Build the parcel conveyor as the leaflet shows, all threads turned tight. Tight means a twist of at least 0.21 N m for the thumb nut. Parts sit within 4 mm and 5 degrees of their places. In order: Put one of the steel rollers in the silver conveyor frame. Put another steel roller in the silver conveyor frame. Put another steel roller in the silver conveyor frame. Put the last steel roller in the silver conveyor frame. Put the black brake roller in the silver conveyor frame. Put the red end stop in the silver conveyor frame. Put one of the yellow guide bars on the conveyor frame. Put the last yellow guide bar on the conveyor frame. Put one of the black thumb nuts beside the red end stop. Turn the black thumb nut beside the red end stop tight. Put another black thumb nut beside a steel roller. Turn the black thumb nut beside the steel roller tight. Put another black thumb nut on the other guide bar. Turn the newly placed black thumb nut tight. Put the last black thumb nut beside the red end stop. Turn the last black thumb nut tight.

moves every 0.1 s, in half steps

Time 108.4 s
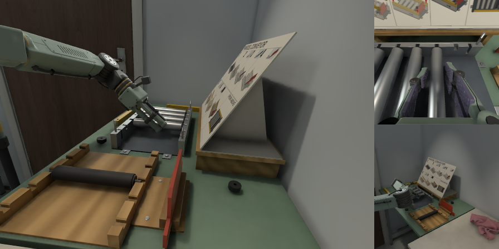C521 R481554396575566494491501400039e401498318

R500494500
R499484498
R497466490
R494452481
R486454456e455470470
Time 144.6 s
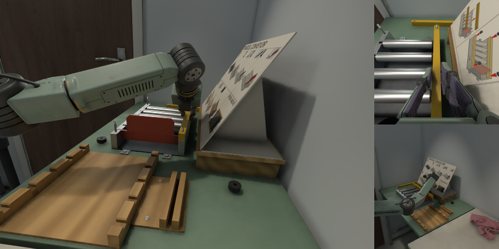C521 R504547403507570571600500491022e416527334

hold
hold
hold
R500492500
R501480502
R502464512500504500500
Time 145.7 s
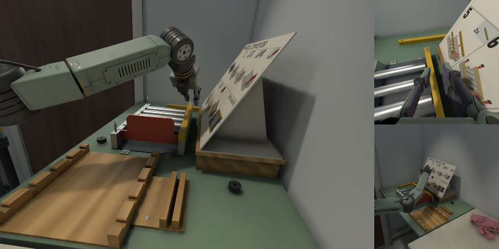C521 R508536420528568567593499462028e417522334

R524500614507560496500
R526502613506560494500e520458544
R525502616508562491500e531458572
R525500616505562490500
R524500614505562490500
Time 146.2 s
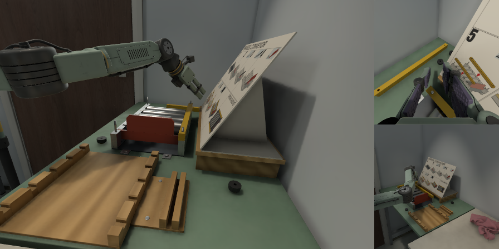C521 R515536450564562545559498419028e424511350

R525502612505562490500
R526514599503562489500
R523526579501562489500
R522542554501558489500
R517552532501552489500
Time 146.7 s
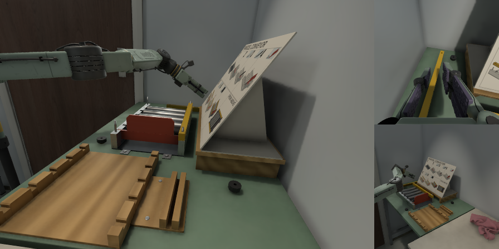C521 R522541474583555505508498400028e428510391

R511544515499538492500
R506530506500524494500
R503514501499512496500
hold
R499502498
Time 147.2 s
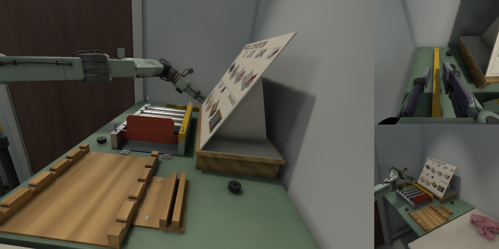C521 R523548476585552488488498401028e425515406

hold
hold
hold
hold
R496504501502500508500
R490510501504502518500
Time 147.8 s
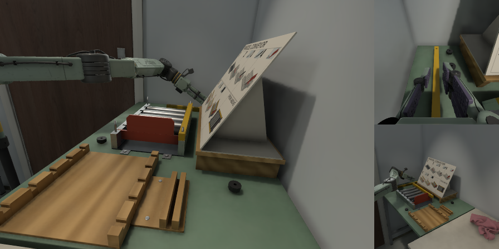C521 R523549476583555489487499401028e425515406

R485516500506502525500
R482522504507500529500
R484534503505500523500
R490542501503500516500
R496536499
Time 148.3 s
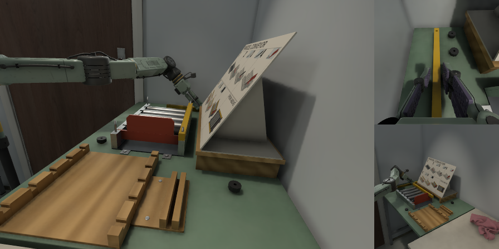C521 R519557476570571491487500401028e424516408

R499522498
R500510500
hold
R500500500
R500500500500500500480
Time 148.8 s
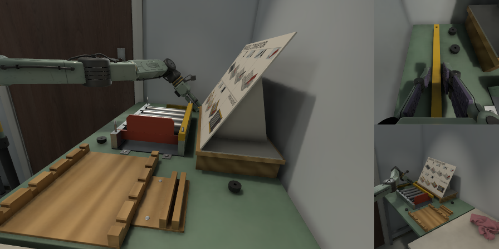C521 R519559476570571491487501401027e424518408

hold
hold
hold
hold
hold
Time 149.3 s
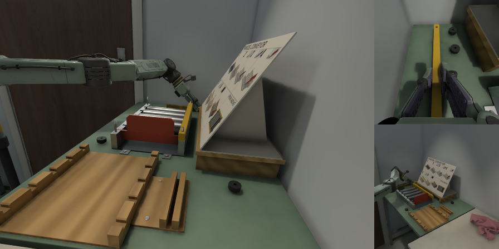C521 R519559476570571491487500401018e424518408

hold
hold
R500492500
R499480498
R496460495500498500500
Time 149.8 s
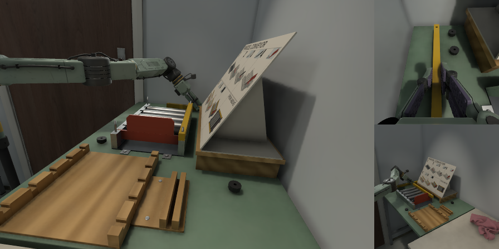C521 R519556476570571491487500401017e424517408

R490448489500492500500
R477448476500482500500
R464454459500472500500
R453468446501464502500
R447478439501460502500
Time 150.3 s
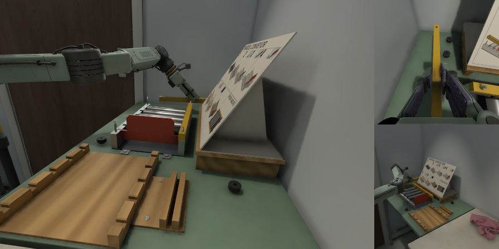C521 R510545466570571508511500401017e428511385

R442482437499458503500
R442482437498458501500
R442482439501458502500
R444484438501458502500
R442482437501456502500
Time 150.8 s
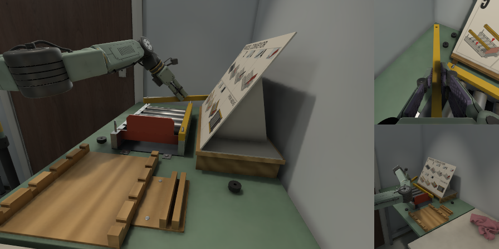C521 R494540450562571534548500412017e424513349

R442482439501456502500
R442482437498456501500
R441482435500456500500
R442482437501458502500
R442482437501458502500
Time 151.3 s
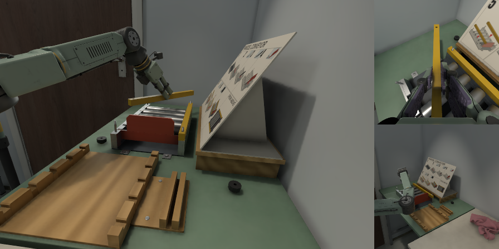C521 R478536433543572555578500438017e411518325

R439482435500456500500
R440482437500456500500
R442482437501456502500
R444482438501458502500
R445482440500460500500
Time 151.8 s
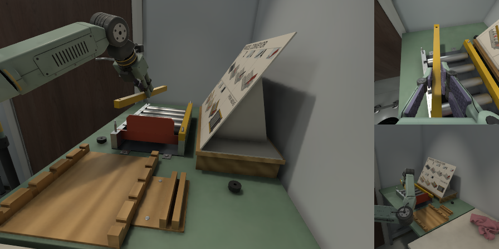C521 R464532417521572566595500469017e399526313

R451486446500464500500
R464494461501472502500
R477504476501482502500
R490518489
R497526497
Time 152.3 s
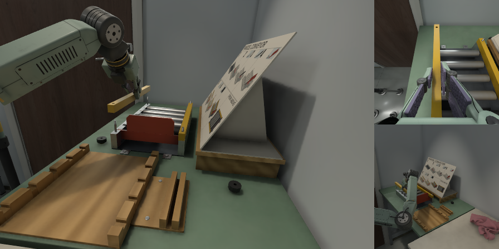C521 R455533408507572569600500490017e395530309

R500522500
R500514500
R500506500
hold
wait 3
R500502500
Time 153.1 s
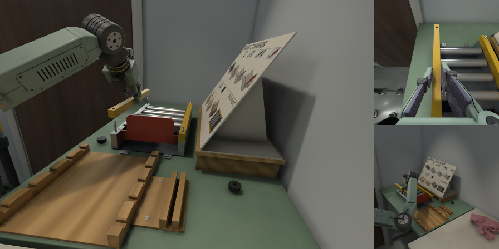C521 R455535408507572569600500490017e394533309

R499506498502500499500
R499508498
R499510498
R500510500
R500510500
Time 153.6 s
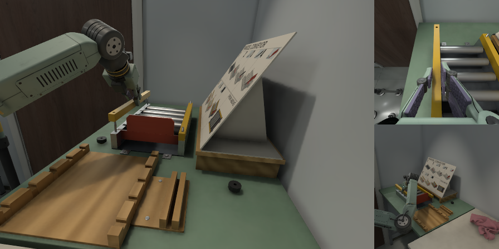C521 R455538408507571570600500490017e393535309

R499510498e499514503
R499510498
R500510500
R500510500
R500510500
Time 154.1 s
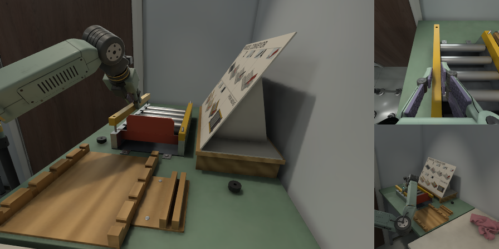C521 R455541408507571570600500490017e392538309

R500510500
R500510500
R498510501
R497512499
R500498500500500500500
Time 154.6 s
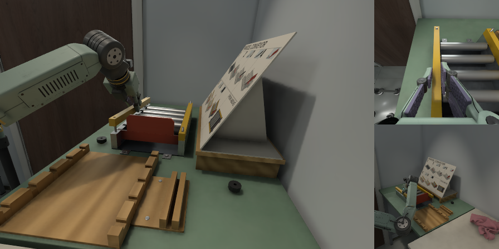C521 R455543408507571570600500490018e392539309

R499494498
R499494498
hold
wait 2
R499498498503500501500
R497500497
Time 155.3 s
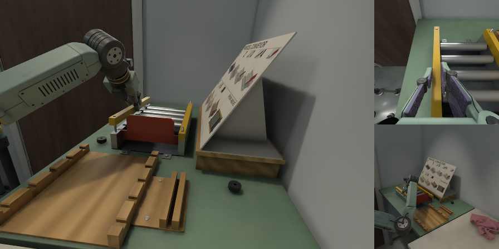C521 R455543408507571570600500490017e392539309

hold
hold
R497502499
hold
R499502498
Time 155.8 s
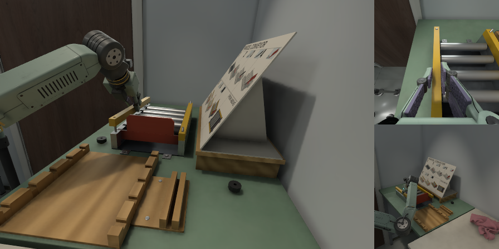C521 R455543408507571570600500490017e392539309

R501500497498498501500
hold
hold
R499502498
hold
